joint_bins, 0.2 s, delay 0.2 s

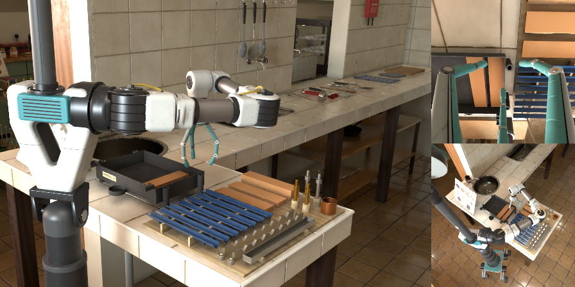R joints 82 57 -81 96 -94 93 8, 513 -260 132, 0 1 -100, -85 -52 0, 86, tips 0 -49 200, 43 25 200, -43 25 200. Torso joints 465. Base. Camera -1115 -669 743, 93 20 -31, 21 -98 2

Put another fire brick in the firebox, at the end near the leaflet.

127 134 130 113 128 128 136 126 128 128 128 128 128 128 128 128 128 128 128 128 128
